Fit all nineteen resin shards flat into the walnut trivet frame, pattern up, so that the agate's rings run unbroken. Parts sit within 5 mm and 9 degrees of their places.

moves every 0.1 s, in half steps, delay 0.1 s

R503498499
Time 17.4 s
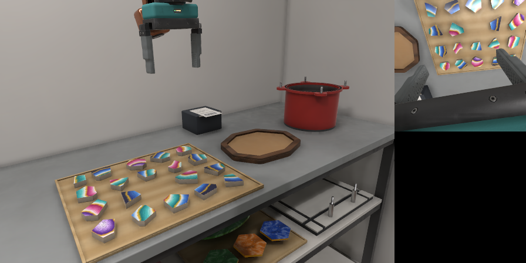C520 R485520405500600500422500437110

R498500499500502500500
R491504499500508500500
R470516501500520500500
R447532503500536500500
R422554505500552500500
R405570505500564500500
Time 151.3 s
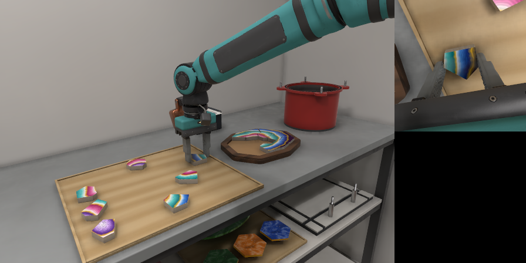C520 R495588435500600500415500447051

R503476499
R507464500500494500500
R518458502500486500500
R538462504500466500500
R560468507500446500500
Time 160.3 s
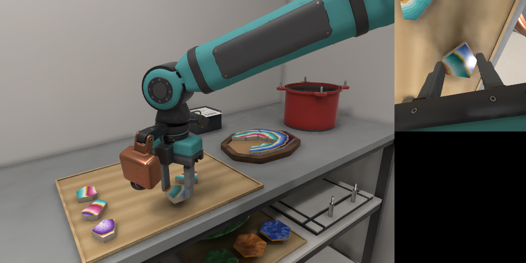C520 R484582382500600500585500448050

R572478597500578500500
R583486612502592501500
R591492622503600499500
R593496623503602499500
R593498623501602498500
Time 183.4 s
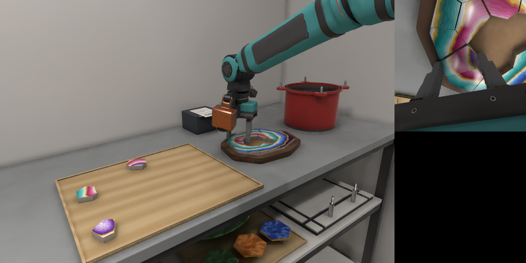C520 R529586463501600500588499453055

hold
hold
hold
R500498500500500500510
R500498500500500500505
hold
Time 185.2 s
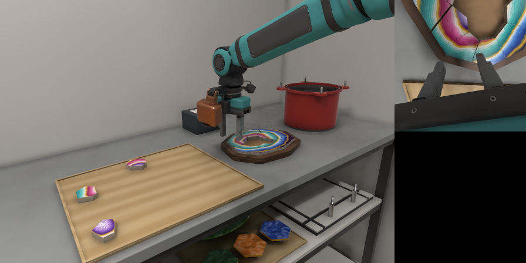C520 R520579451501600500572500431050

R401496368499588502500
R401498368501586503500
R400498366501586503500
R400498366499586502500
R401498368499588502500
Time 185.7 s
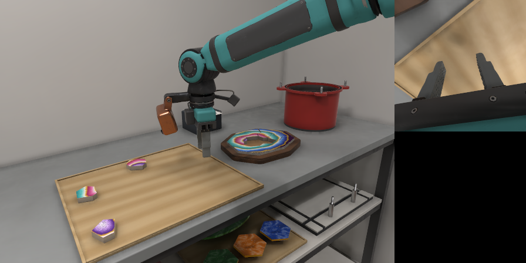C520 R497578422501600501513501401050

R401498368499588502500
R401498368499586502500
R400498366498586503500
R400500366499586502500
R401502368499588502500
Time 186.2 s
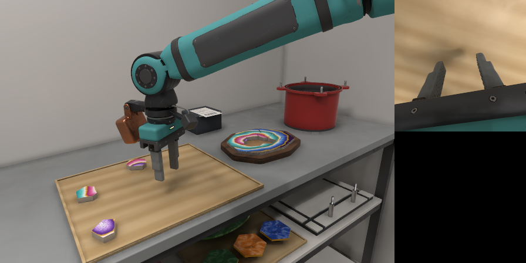C520 R473578389501600501442501419050

R403504369499586502500
R410506380499578502500
R423510397499568502500
R446514427499548502500
R468516454499530502500
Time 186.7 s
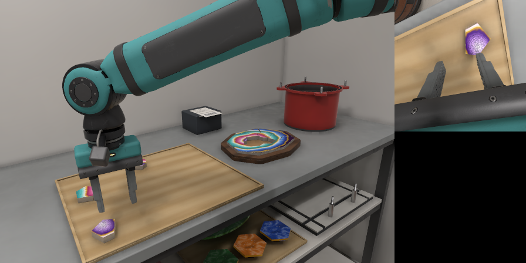C520 R454580364501600501407501463050

R487514479
R497512493
hold
R502502501499500502500
hold
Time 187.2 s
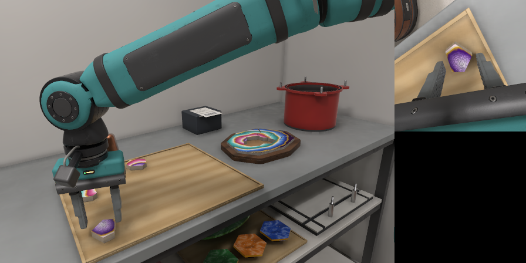C520 R450583358501600501403501476050

hold
R501496498
hold
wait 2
R504496501
hold
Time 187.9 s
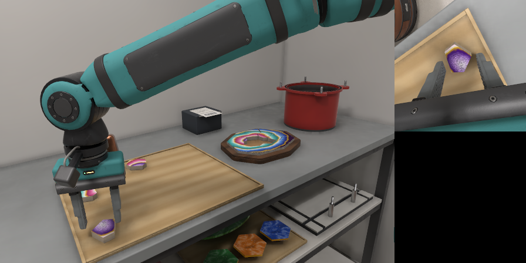C520 R449583358500600500403500476050

hold
hold
R503506499
R503514499
R503518499
R502516501
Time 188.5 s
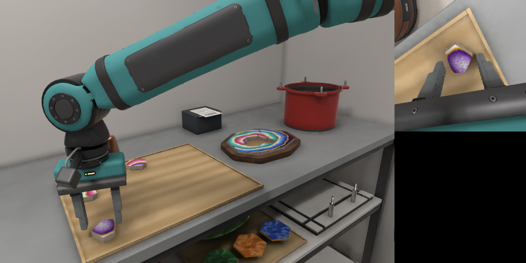C520 R450585358500600500403500476050

R502510501
hold
hold
R503498499500500500460
R503498499500500500460
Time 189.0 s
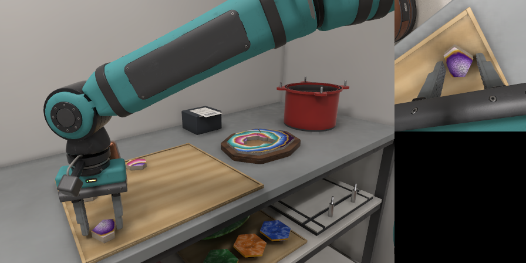C520 R450587358500600500403500476050

R503498499500500500460
R503498499500500500490
R503498499500500500490
R503498499500500500490
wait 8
R503488499
R504478501
R510464507500498500500
R518458517500494500500
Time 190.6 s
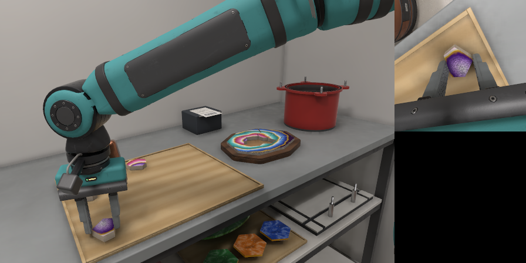C520 R450586358500600500403500476040

R540460541500482500500
R561468566500472500500
R585478592500462500500
R598484608500456500500
R605490615502452501500
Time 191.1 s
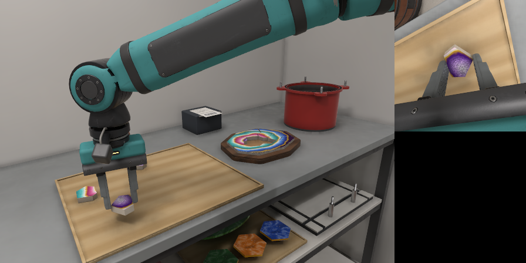C520 R459578369500600500408500461040

R607494616502450501500
R610496616503452499500
R610498616503452499500
R609498618503452499500
R607498616503450499500
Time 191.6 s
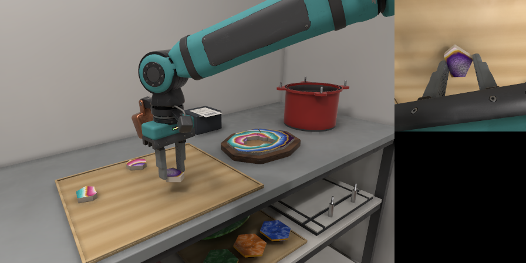C520 R483578395500600499429499430040

R607498616501450498500
R609498618501450498500
R608498619501450498500
R608498619504450498500
R607498616504452498500
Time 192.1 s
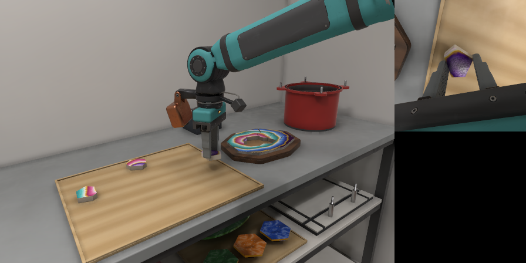C520 R506578422499600499461498408040

R607498616503452499500
R607500616501452498500
R607502616501450498500
R598506608502454497500
R585506592504462498500
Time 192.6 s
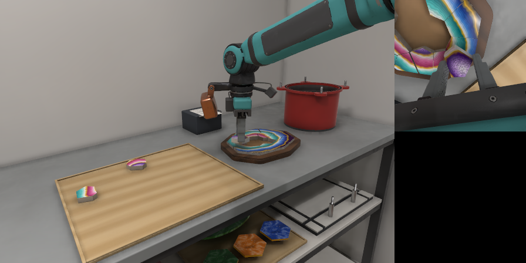C520 R530578448499600499499499400040

R560508565503474499500
R536508539501484498500
R515508517501492498500
R505508506
hold
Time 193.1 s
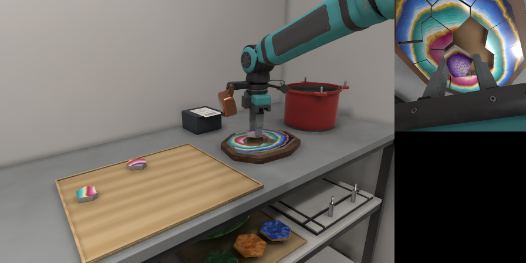C520 R543580463500600500519500402040

hold
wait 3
R499498497
R498498496
hold
hold
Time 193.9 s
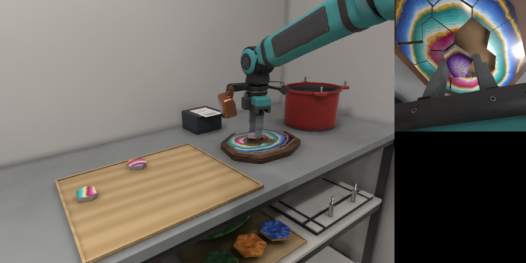C520 R543581463500600500519500402040

hold
R501500498
R501502498
R501506498
R499508497
R499510497
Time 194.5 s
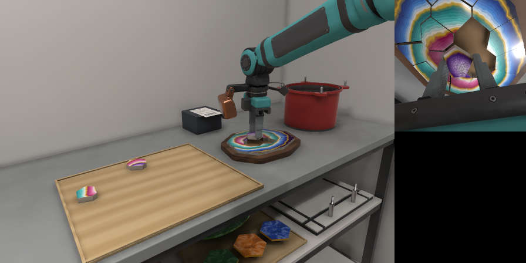C520 R542582462500600500519500402040

R501510498
R501510498
R500506500
R499504502
R499502502
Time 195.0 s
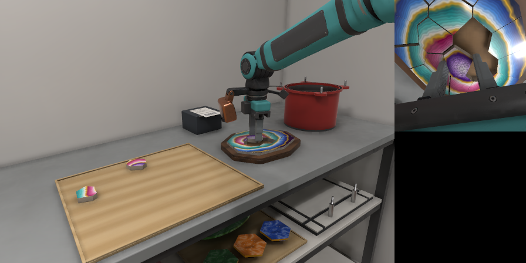C520 R542584463500600500519500402040

hold
R500498500
hold
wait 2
R501498498500500500510
R501498498500500500505
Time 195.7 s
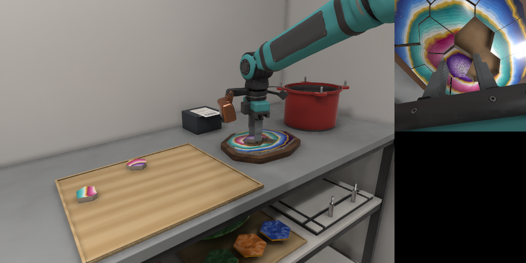C520 R542585463500600500519500402040

hold
hold
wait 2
R499492497
R499484497
R493476493500504500500
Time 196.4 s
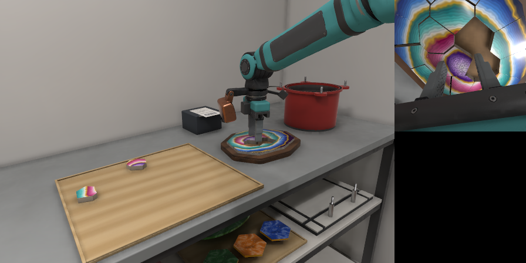C520 R542584463500600500519500402045

R482472488500510500515
R454474471500526500500
R428478453500542500500
R400486434500558500500
R384490426500568500500
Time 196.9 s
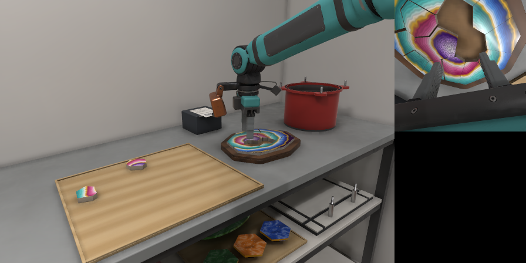C520 R531579456500600500496500400060

R375494420499574502500
R372496418499574502500
R372498418501574503500
R372498418501574503500
R372498418499574502500
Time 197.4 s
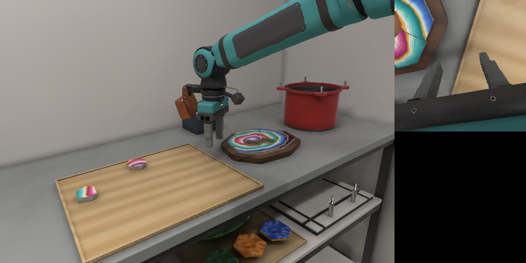C520 R505578440501600500447501415060

R372498418499574502500
R372500418499576502500
R372498418499576502500
R372498418499576502500
R372498418499574502500
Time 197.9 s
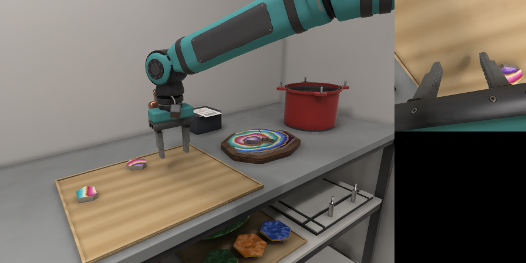C520 R476578421501600500409501460060

R374498419499574502500
R373498421499574502500
R373500421499574502500
R374504422499574502500
R385508427499568502500
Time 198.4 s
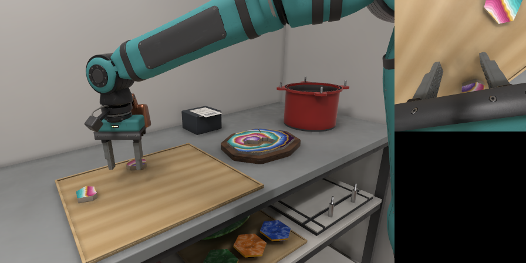C520 R447579403501600500401500517060

R400510437499558502500
R431514456499540502500
R459514472499524502500
R483514489499512502500
R496510495
